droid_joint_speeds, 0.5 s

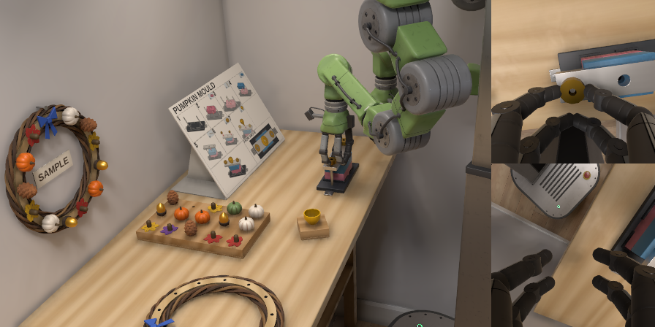R joints -23 -60 67 105 122 146 98, 270 -119 106, 0 0 -100, 69 72 0, 46, tips 18 -31 147, 18 31 147, -18 31 146, -18 -31 147. L joints -30 -56 83 79 130 135 -103, 316 60 95, 0 -1 -100, 13 -99 1, 22, tips 20 18 146, 18 -20 146, -18 -4 145, -18 5 145. Torso joints 738. Base. Camera -492 1274 818, 62 -65 -44, -75 -65 -9

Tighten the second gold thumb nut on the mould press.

[0.00, 0.00, -0.01, 0.01, 0.01, -0.01, 0.01, 0.64, 0.000, 0.000, 0.000, 0.000, 0.000, 0.000, 0.000, 0.000, 0.000, 0.000, 0.000, 0.000, 0.00, -0.02, -0.02, 0.05, 0.00, -0.02, -0.20, 0.96, -0.001, 0.000, -0.002, 0.002, -0.001, 0.001, 0.000, 0.000, 0.000, 0.000, 0.000, 0.000, 0.001, 0.000, 0.000, 0.000]
